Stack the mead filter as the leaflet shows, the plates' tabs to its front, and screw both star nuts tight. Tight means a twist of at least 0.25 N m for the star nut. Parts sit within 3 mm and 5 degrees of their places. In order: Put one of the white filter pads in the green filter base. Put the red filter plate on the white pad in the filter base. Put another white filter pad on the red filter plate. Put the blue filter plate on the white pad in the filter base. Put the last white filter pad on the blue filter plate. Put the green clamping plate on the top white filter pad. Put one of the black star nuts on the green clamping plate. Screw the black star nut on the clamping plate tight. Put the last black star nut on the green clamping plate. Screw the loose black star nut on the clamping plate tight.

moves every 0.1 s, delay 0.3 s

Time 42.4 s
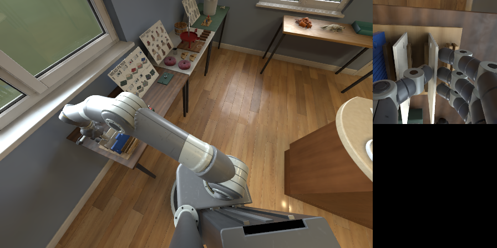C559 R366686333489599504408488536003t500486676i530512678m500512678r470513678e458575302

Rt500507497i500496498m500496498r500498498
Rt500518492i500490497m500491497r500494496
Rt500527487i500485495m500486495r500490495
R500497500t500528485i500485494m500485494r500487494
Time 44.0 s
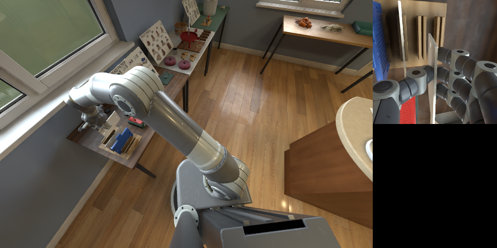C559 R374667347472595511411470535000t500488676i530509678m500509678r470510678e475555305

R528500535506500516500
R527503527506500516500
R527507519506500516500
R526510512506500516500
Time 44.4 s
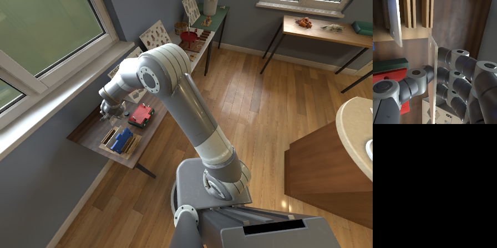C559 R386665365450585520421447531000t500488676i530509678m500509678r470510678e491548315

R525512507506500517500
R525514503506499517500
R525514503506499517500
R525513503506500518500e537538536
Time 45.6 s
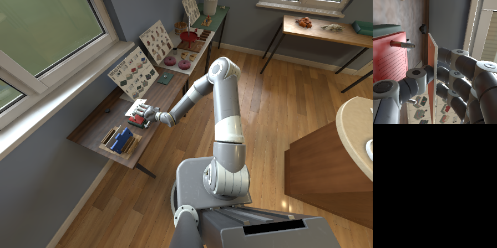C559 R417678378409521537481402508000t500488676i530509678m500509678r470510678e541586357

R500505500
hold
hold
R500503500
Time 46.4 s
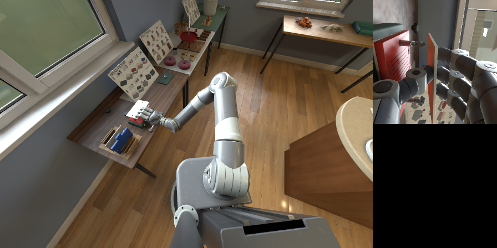C559 R419685378408507537494400503000t500488676i530509678m500509678r470510678e545603361

R500511500499500497500
R500510500498500495500
R500508500498500494500
R500503500499500496500
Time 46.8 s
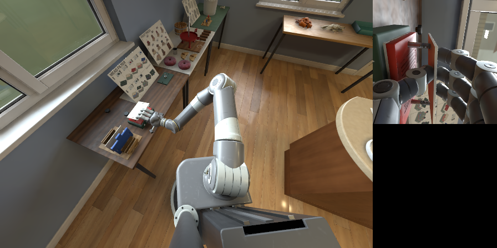C559 R419689377407508536492400503000t500488676i530509678m500509678r470510678e544605361

Rt500525487i500484493
R500500500
hold
Rt500519491i500488495m500488495r500491496
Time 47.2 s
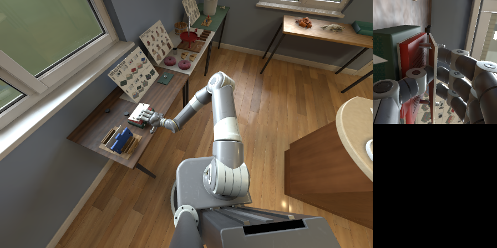C559 R419692378408515536486401505000t500488676i530509678m500509678r470510678e542602361

Rt500507497i500496498m500496498r500497498
Rt500499500i500501500m500501500r500501500
Rt500498500i500502500m500502500r500502500
Rt500497500i500503500m500503500r500503500
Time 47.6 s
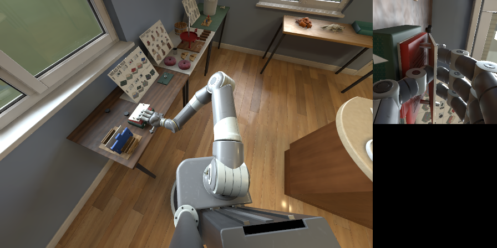C559 R419692378408516536485401505000t500488676i530508678m500509678r470510678e542602361

Rt500496500i500504500m500504500r500504500
Rt500495500i500506500m500505500r500504500
hold
Rt500498500
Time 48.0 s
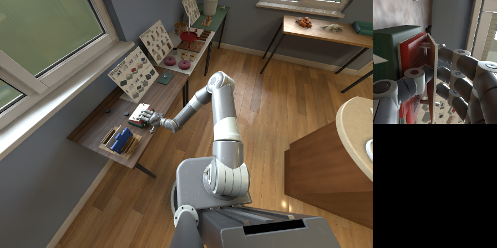C559 R419692378408516536485401505003t500485676i530511678m500512678r470512678e542602361

hold
R501500500
R503500499
R505501498
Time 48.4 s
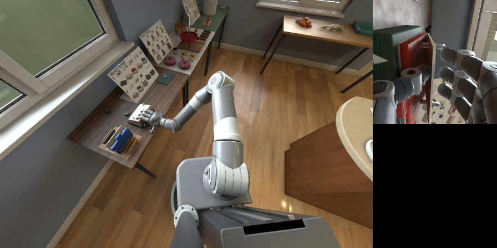C559 R419692378408516536485401505012t500481676i530517678m500516678r470516678e542602361

R507502497
R510504496
R511504495
R511503496
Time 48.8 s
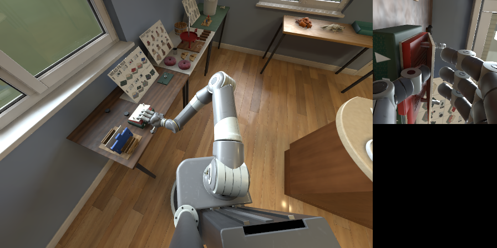C559 R421692377408516536485401505012t500481676i530517679m500516678r470516678e542602361

R509502497
R506500497
hold
R501500500
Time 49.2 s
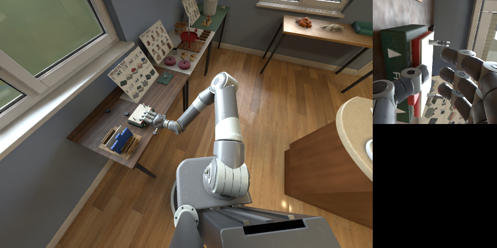C559 R425694375408516536485401505012t500481676i530517679m500516678r470516678e546603361

hold
R500500500
Rt500496500i500504500m500504500r500504500
R499496500499500498500
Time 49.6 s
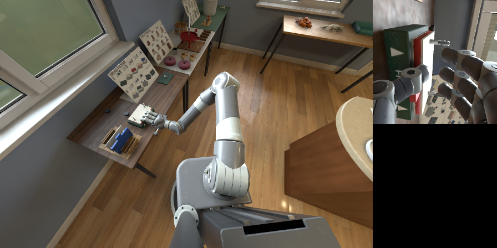C559 R427694375408516536485401505012t500481676i530517679m500516678r470516678e547603361

R498493500498500496500
R496489499497500493500
R495487498496500489500
R493485497495500486500
R491485496494500484500
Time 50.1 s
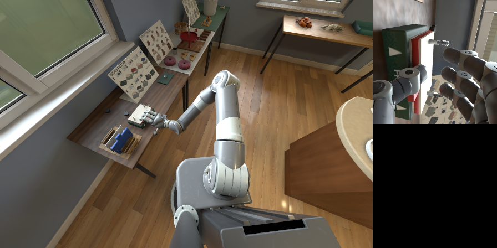C559 R426692375408519535482402507019t500478676i530520679m500520678r470520678e546599360

R490485497493500483500
R489485497493500483500
R489486497494500483500
R489486497494500483500
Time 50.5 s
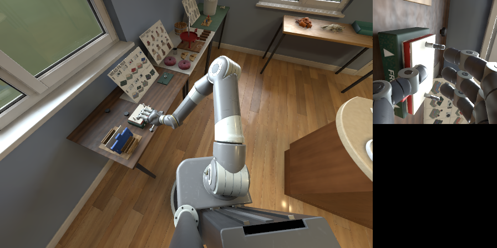C559 R423687374414539533464408514020t500477676i530521679m500520678r470520678e537578354

R489486497493500482500
R489486497493500482500
R488486496494500483500
R487486493494500484500
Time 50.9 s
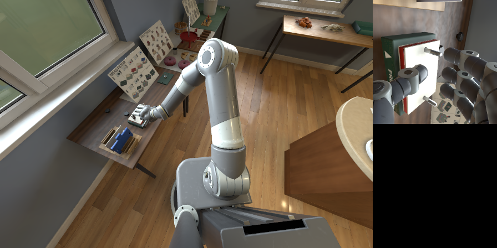C559 R419681372427562528442422522020t500477676i530521679m500520678r470520678e525557340

R485487485494501485500
R483488477495500486500
R479489469496500487500
R477491462496500488500
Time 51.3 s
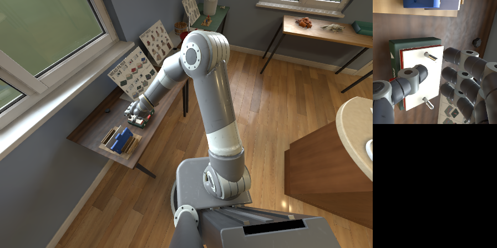C559 R414676370445581521424441529020t500477676i530521679m500520678r470520678e512547327

R476492457496500489500
R476492457496500489500
R477494460496500489500
R479498464496500489500
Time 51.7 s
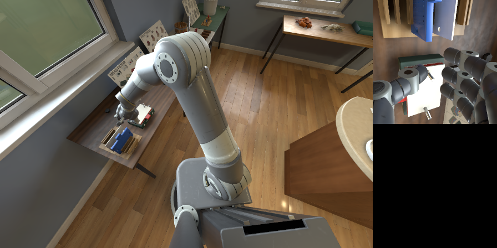C559 R405671356462591514415459533020t500477676i530521679m500520678r470520678e498542313

R483503472497500489500
R489506481497500491500
R494507491497500494500
R498506497498500496500
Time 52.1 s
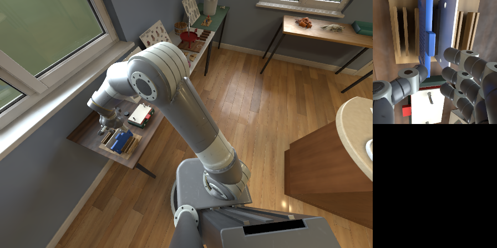C559 R396668338477597508409476535020t500477676i530521679m500520678r470520678e487544303

hold
R500501500500500499500
hold
hold
